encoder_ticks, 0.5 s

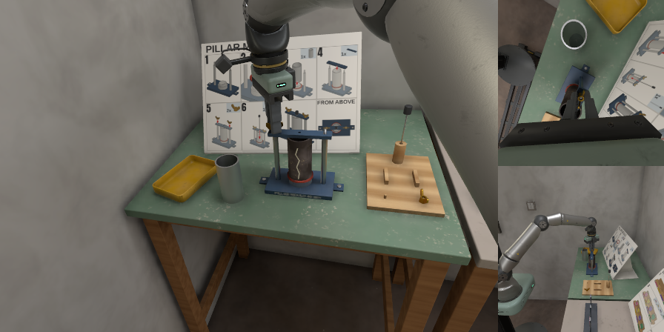R joints -37 43 -5 63 3 74 89, 571 364 154, 0 0 -100, 84 55 0, 12. Torso joints 438. Camera 8 213 460, 77 30 -57, 29 -95 -11
1625,2539,1991,2763,2087,2891,3064,12,438

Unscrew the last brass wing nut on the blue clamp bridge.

1708,2543,2147,2759,1975,2895,2353,0,438
